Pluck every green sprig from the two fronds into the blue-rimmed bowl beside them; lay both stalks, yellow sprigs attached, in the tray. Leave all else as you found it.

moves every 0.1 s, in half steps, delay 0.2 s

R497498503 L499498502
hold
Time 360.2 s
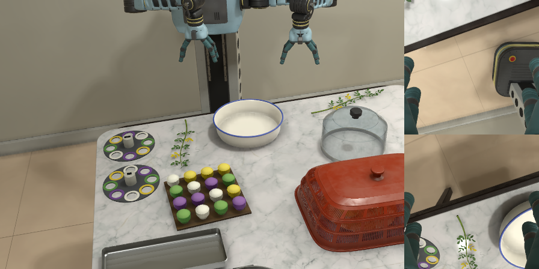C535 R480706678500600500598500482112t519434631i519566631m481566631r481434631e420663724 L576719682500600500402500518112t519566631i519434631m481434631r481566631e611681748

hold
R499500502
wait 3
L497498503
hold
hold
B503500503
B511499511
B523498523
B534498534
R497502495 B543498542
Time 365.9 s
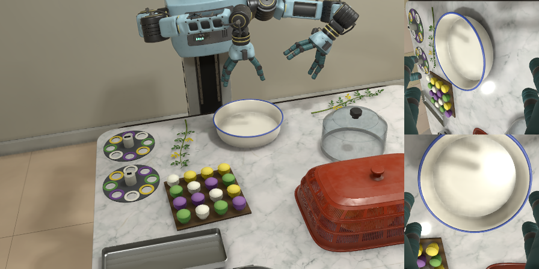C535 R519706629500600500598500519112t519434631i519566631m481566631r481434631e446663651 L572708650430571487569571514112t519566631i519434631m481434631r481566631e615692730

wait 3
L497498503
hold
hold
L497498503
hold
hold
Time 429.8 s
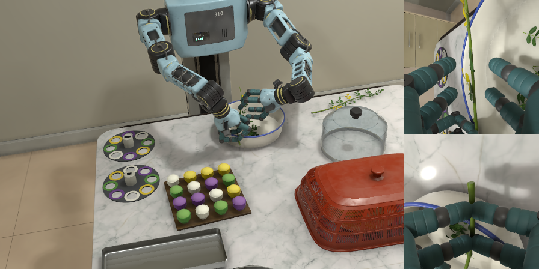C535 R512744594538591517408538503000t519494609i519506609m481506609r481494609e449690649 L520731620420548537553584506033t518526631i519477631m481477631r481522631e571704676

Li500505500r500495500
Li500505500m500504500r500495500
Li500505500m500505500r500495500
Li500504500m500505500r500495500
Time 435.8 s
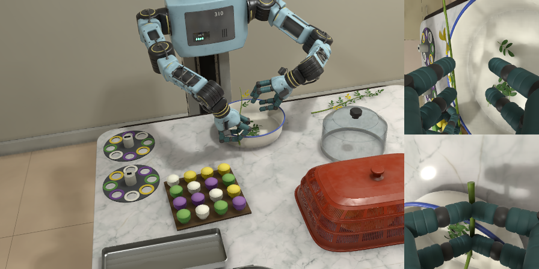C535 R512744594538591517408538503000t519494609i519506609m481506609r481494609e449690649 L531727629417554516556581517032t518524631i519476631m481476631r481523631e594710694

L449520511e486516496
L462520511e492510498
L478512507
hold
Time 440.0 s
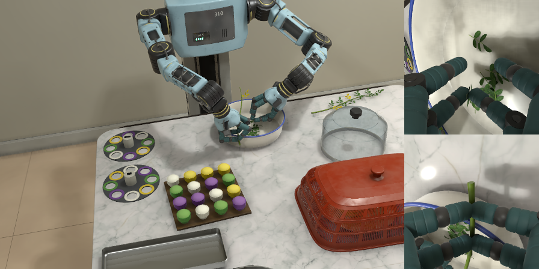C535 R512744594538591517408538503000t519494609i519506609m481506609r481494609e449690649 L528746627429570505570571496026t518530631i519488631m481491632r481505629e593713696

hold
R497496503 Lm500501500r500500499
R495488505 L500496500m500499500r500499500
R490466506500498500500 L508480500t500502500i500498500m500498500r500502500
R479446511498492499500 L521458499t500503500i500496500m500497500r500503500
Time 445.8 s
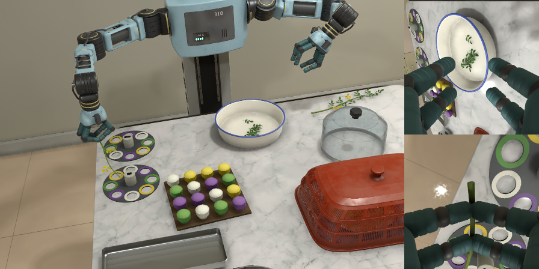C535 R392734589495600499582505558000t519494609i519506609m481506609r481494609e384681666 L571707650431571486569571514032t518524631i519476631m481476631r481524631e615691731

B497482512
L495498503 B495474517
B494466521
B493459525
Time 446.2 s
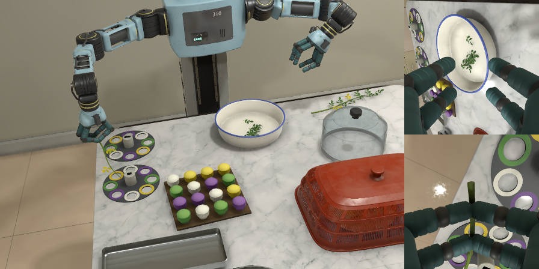C535 R392734587496600499581504559000t519494609i519506609m481506609r481494609e381681664 L570707652431571485569571515032t518524631i519476631m481476631r481524631e612691733

B492453529
B491448533
B491443537
B491438540
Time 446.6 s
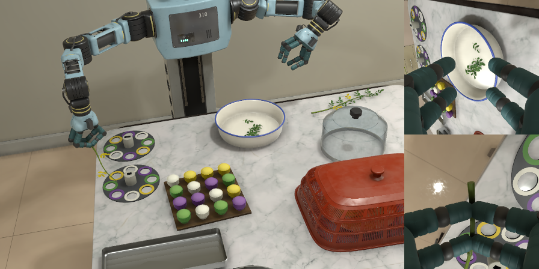C535 R385734579496600499575504566000t519494609i519506609m481506609r481494609e367681653 L557707658432571479568571521032t518524631i519476631m481476631r481524631e590691744

B490434542
R498502501 B489431544
B489429545
B489428546
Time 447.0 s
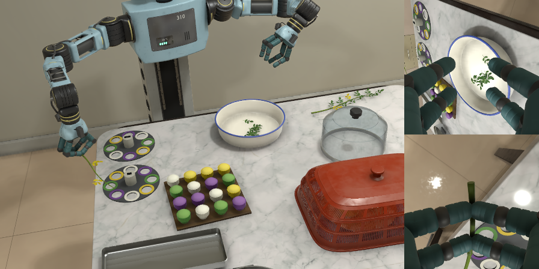C535 R380734568496600498568504573000t519494609i519506609m481506609r481494609e356681641 L543707665435571472565571527032t518524631i519476631m481476631r481524631e569691753

B489427546
B489427546
B490429545
B490431544
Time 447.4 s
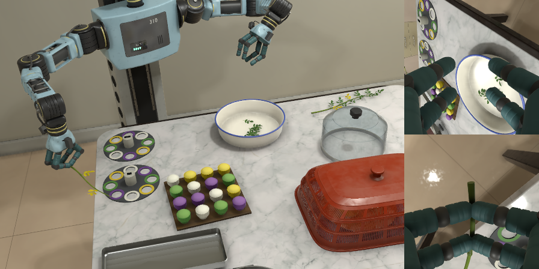C535 R373734554496600498558504582000t519494609i519506609m481506609r481494609e340681623 L522707671439571464561571536032t518524631i519476631m481476631r481524631e536691761

B490434542
B490437540
B491442537
B491447534
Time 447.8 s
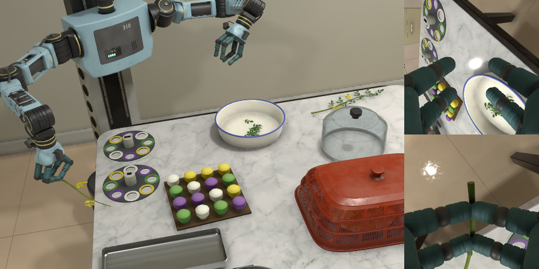C535 R369734538497600498547504588000t519494609i519506609m481506609r481494609e327681602 L501707674444571456556571544032t518524631i519476631m481476631r481524631e504691766

B492453530
B493459526
B494465522
B495472518
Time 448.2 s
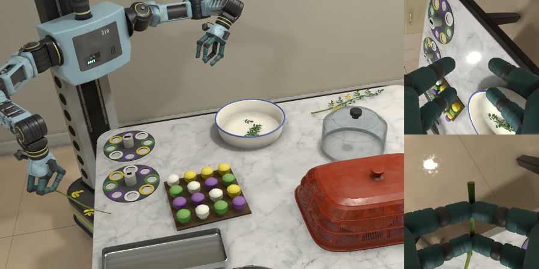C535 R367735526497600497537504593000t519494609i519506609m481506609r481494609e319681586 L485707675449571451551571549032t518524631i519476631m481476631r481524631e478691766

B497480513
B498488508
hold
L501500504 B499494505
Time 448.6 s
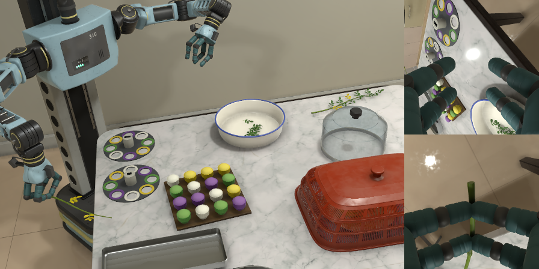C535 R367735519497600497532504595000t519494609i519506609m481506609r481494609e315681576 L475707674452571448548570552032t518524631i519476631m481476631r481524631e463691765

B500486513
B500475523
B500466531
B499457539
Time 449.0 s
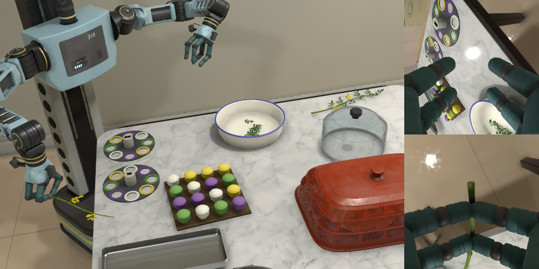C535 R369734518497600497530504595000t519494609i519506609m481506609r481494609e315681573 L475707675453570447547571553032t518524631i519476631m481476631r481524631e460691765

B500450547
B500443553
B500438557
B501434560
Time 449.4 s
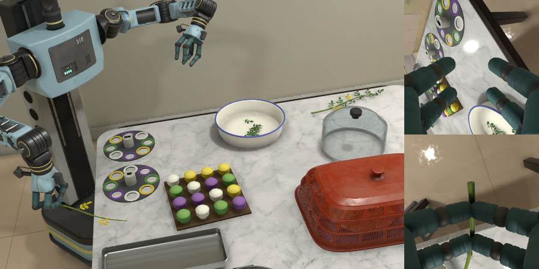C535 R377734508497600497520504598000t519494609i519506609m481506609r481494609e318681557 L464707676459571442541571558032t518524631i519476631m481476631r481524631e441691764

B501432563
B501431565
B501431564
B502432562
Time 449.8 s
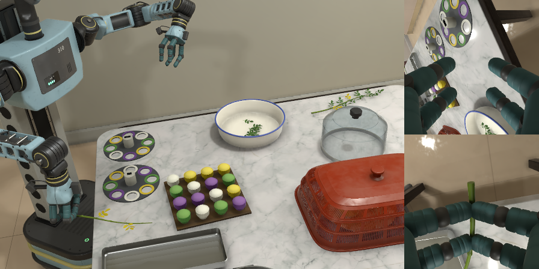C535 R394734493498600496500504600000t519494609i519506609m481506609r481494609e329681526 L447707675471571435529571565032t518524631i519476631m481476631r481524631e402691755

B501435559
B501440556
B500447550
B500454543
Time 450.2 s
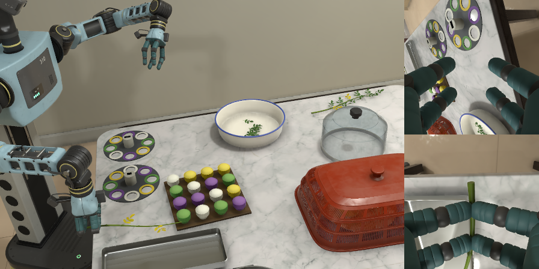C535 R411734483499600496484504599000t519494609i519506609m481506609r481494609e338681509 L434707671482571432518571569032t518524631i519476631m481476631r481524631e380691745

B499462535
Rt500506496i500488489m500490492r500510491 B500470528
B500479519
B500489510
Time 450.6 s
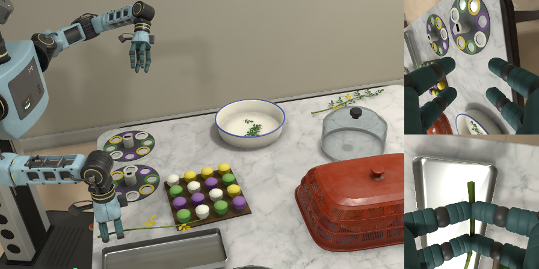C535 R426735477499600496470504595000t519494609i519506609m481506609r481494609e352681491 L422707666492571430508571570032t518524631i519476631m481476631r481524631e358691732

hold
hold
hold
hold
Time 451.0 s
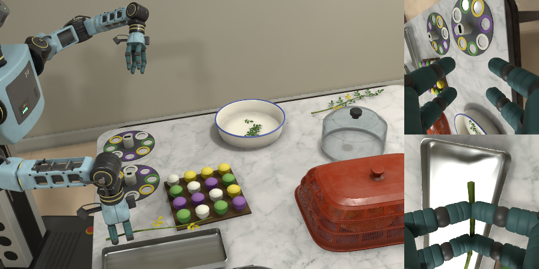C535 R430735476499600496467504594000t519494609i519506609m481506609r481494609e354681489 L421707665494571430506571571032t518524631i519476631m481476631r481524631e355691730

hold
R495512495
R492528492
R489550487500502500500
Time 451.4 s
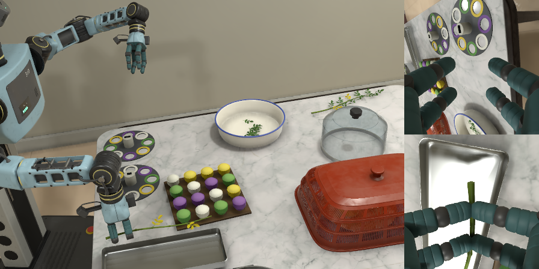C535 R429734476499600496467504594000t519494609i519506609m481506609r481494609e353682489 L420707665494571430506571571032t518524631i519476631m481476631r481524631e355691730

R486568482
R488582484
R492584490
R497574497
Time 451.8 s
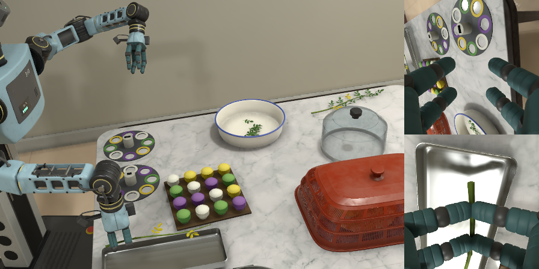C535 R428742474499600496468504595000t519494609i519506609m481506609r481494609e353684489 L420707666494571430506571570032t518524631i519476631m481476631r481524631e355691730

R498558499
R498538501
R498522501
hold
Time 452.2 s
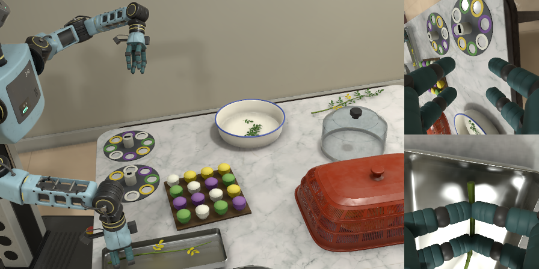C535 R427755473499600496468503595000t519494609i519506609m481506609r481494609e353688489 L421707665494571430506571571032t518524631i519476631m481476631r481524631e355691730

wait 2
Rt500505496i500491492m500492494r500508493
R498498501498502499500t500502499i500497498m500497498r500503498
Rt500499500i500501500m500501500r500499500
R498496501t500496500i500503500m500503500r500496500
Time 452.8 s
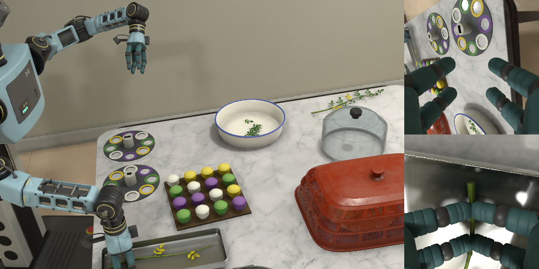C535 R427758473499600496468504595000t519494609i519506609m481506609r481494609e353689489 L420707665494571430506571571032t518524631i519476631m481476631r481524631e355691730

R499488502t500494500i500506500m500506500r500494500
R499472502t500491500i500509500m500509500r500491500
R499446502
R498424508500498500500
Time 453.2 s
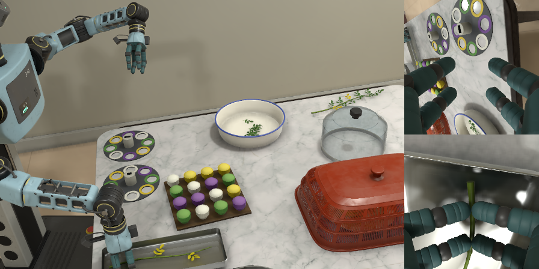C535 R427758473499600495469505595002t519491609i519509609m481509609r481491609e353689489 L420707665494571430506571571032t518524631i519476631m481476631r481524631e355691730

R498422532500494500500e491470494
R500434564502490501500
R501456598502484501500
R502472616502482501500
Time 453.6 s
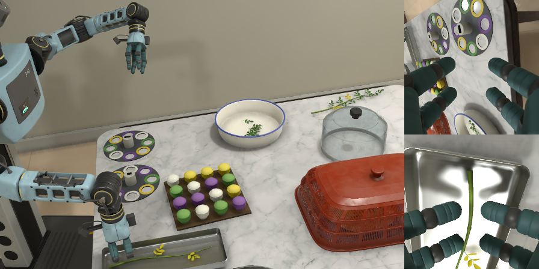C535 R428746476500600495467505594016t519484609i519516609m481516609r481484609e351684488 L420707665494571430506571571032t518524631i519476631m481476631r481524631e355691730

R502482627502480501500
R503486631502480501500
R502486633503478503500e533494517
R502486633503478503500e537494524
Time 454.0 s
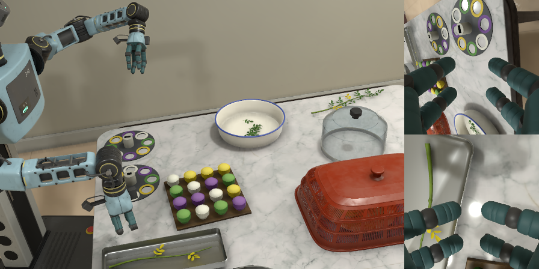C535 R428741493500600495459505591016t519484609i519516609m481516609r481484609e352684488 L420707665494571430506571571032t518524631i519476631m481476631r481524631e355691730

R503486631504478501500e542492528
R503486631504480501500e544496530
R503484631502480501500e552496538
R503484631502480501500e553494543
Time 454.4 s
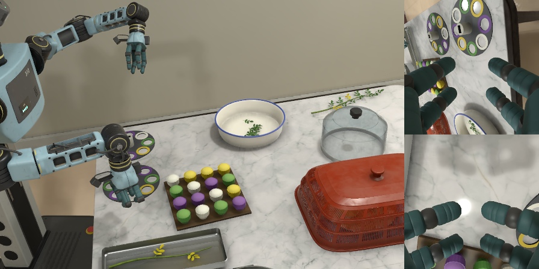C535 R429738516500600496447503585016t519484609i519516609m481516609r481484609e357683491 L420707666494571430506571571032t518524631i519476631m481476631r481524631e355691730

R503484631502478501500e557494550
R503484631504478501500e554490554
R503484629504478501500
R501486629502480501500
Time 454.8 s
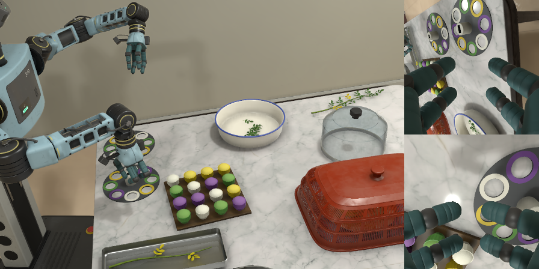C535 R430736539500600496437503578016t519484609i519516609m481516609r481484609e366682498 L421707666494571430506571571032t518524631i519476631m481476631r481524631e355691730

R501484629502480501500
R501484629502480499500
R501486629504480499500
R501486629502478499500e546492593
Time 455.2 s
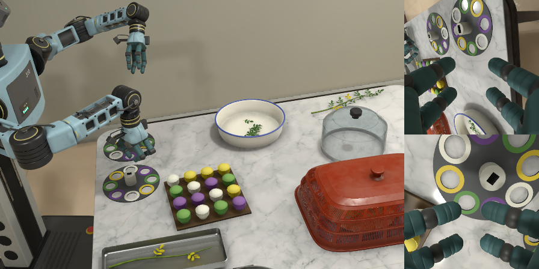C535 R431733561500600497428502569016t519484609i519516609m481516609r481484609e376680510 L421707666494571430506571571032t518524631i519476631m481476631r481524631e355692730

R503486629502478499500e539488597
R503484629502478499500
R502484627502480499500
R502484625502480499500
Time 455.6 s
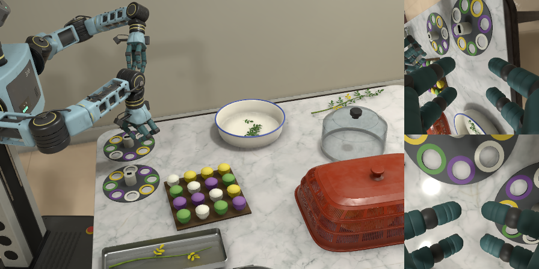C535 R432731584500600498420501560016t519484609i519516609m481516609r481484609e384679525 L421707666494571430506571571032t518524631i519476631m481476631r481524631e355691730

R501486606502484499500
R499490581502486499500
R500494546
R499496518
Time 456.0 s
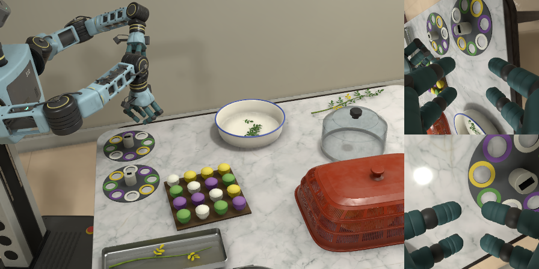C535 R433728606500600499413500550016t519484609i519516609m481516609r481484609e388678544 L421707666494571430506571571032t518524631i519476631m481476631r481524631e356692730

hold
hold
hold
hold
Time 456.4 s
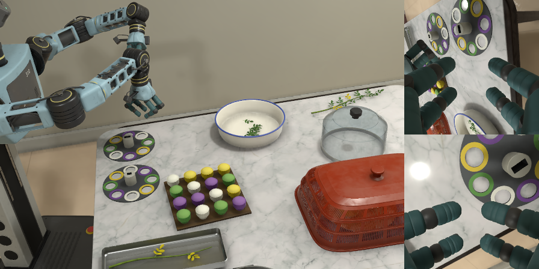C535 R433728612500600499411500547016t519484609i519516609m481516609r481484609e388678550 L421707666494571430506571570032t518524631i519476631m481476631r481524631e356692730

hold
hold
R499498496
hold
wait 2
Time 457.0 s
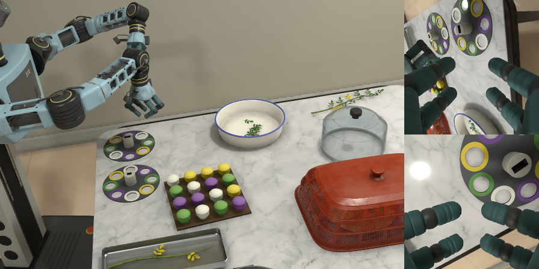C535 R433728612500600500412500547016t519484609i519516609m481516609r481484609e388678550 L421707666494571430506571570032t518524631i519476631m481476631r481524631e356692730

hold
B500504498
B501511494
B503519489
B504526485
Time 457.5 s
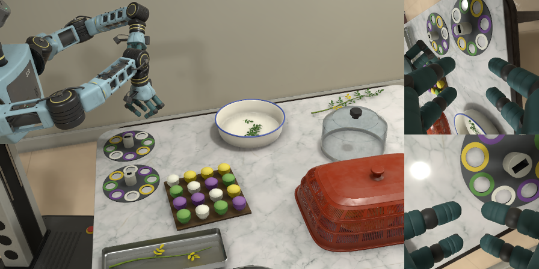C535 R433728612500600500412500547016t519484609i519516609m481516609r481484609e388678550 L421707666494571430507571571032t518524631i519476631m481476631r481524631e356692730

B504534481
B505540477
B506546473
B507551470
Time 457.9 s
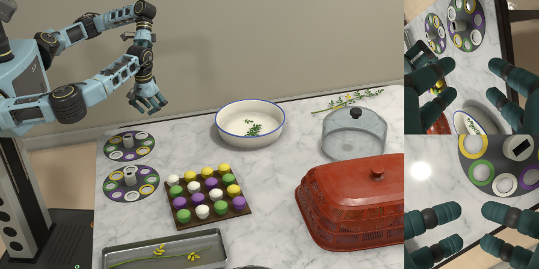C535 R436728618500600500414500551016t519484609i519516609m481516609r481484609e388678557 L426707672490571430510571570032t518524631i519476631m481476631r481524631e363692738

B508556468
B509559466
B509562465
B509564463
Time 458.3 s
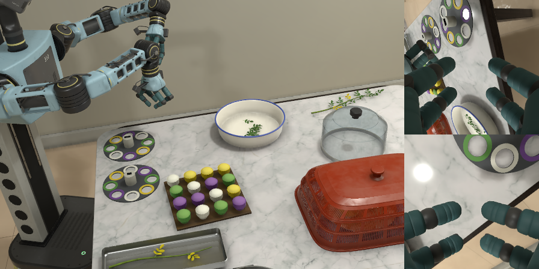C535 R442728629500600500420501560016t519484609i519516609m481516609r481484609e388678575 L438707685483571431517571569032t518524631i519476631m481476631r481524631e384692758

B509564463
B510564463
B509563464
B509561465
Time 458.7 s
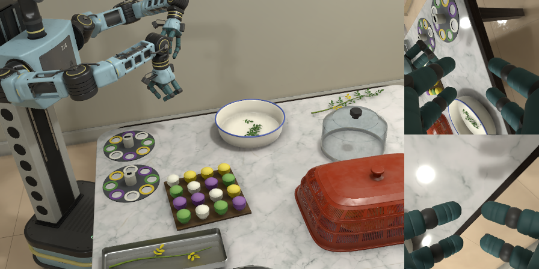C535 R449728640500600499426501567016t519484609i519516609m481516609r481484609e390678589 L451707696477571433523571567032t518524631i519476631m481476631r481524631e401692771

B508557466
B508553469
B507549472
B506544475
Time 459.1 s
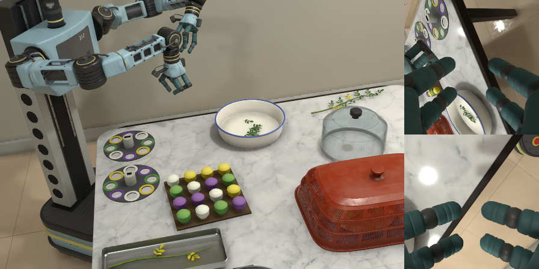C535 R459728651500600499434501575016t519484609i519516609m481516609r481484609e395678609 L467707706469571436531571564032t518524631i519476631m481476631r481524631e429692789

B505537478
B504530482
B503523487
B502515491
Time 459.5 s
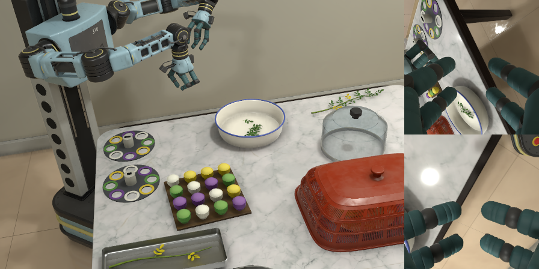C535 R465728657500600499438501579016t519484609i519516609m481516609r481484609e398678617 L476707711465571438535571562032t518524631i519476631m481476631r481524631e442692795

B501507496
B501504498
B505506498
B510511495
